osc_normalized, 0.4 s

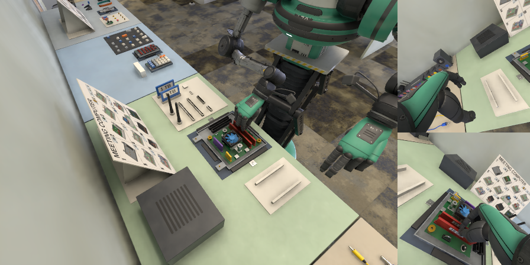R 376 23 59, 10 -1 -99, 98 -16 10, 0, tips 15 42 125, 16 55 126, 6 43 74, -10 40 66, -22 40 59. L 413 329 212, 0 -1 -100, -100 1 0, 68, tips 15 -5 125, 23 -88 126, 6 -89 126, -10 -40 66, -21 -39 59. Base. Camera 846 295 703, -39 -47 -79, -72 69 -5

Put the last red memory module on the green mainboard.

[0.000, 0.004, -0.062, 0.000, 0.000, 0.000, 1.00, 0.013, 0.110, -0.040, 0.018, -0.095, -0.043, 0.000, 0.004, -0.019, 0.000, 0.000, -0.022, 0.004, -0.001, -0.019, 0.000, 0.000, 0.000, 0.000, 0.000, 0.000, -0.42, 0.000, 0.000, 0.000, 0.000, 0.000, 0.000, 0.000, 0.000, 0.000, 0.000, 0.000, 0.000, 0.000, 0.000, 0.000, 0.000, 0.000, 0.000]
